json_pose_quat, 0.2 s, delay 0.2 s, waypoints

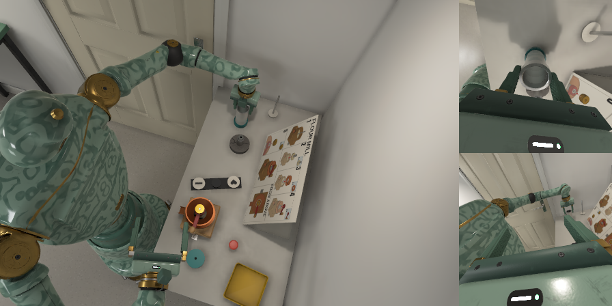R 372 -76 434, -23 97 -7, 96 21 -18, 110. L 462 530 116, 0 0 -100, 100 -9 0, 57. Base. Camera 535 -202 1260, -6 41 -91, 96 27 6
{"right": {"position": [0.372, -0.076, 0.434], "rotation": [0.571, -0.504, -0.528, -0.375], "gripper": 0.110}, "left": {"position": [0.462, 0.530, 0.116], "rotation": [0.001, 0.737, 0.676, 0.002], "gripper": 0.057}, "base": [0.000, 0.000, 0.000]}

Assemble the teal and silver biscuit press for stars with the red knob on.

{"right": {"position": [0.373, -0.075, 0.434], "rotation": [0.570, -0.505, -0.528, -0.376]}, "left": {"position": [0.462, 0.531, 0.110], "rotation": [-0.005, 0.873, 0.487, 0.000], "gripper": 0.047}}
